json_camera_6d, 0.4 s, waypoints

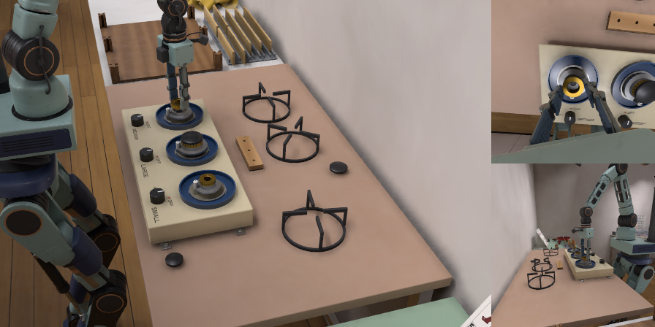R -192 -190 1692, -1 81 59, 59 48 -65, 48. Base. Camera 966, 0 -81 -59
{"arm": {"position": [-0.192, -0.190, 1.692], "rotation": [0.808, -0.343, 0.480, 0.589, 0.479, -0.650], "gripper": 0.048}, "base": [0.000, 0.000, 0.000]}

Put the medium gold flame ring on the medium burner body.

{"arm": {"position": [-0.192, -0.182, 1.697], "rotation": [0.808, -0.343, 0.480, 0.590, 0.479, -0.650], "gripper": 0.038}, "base": [0.000, 0.000, 0.000]}
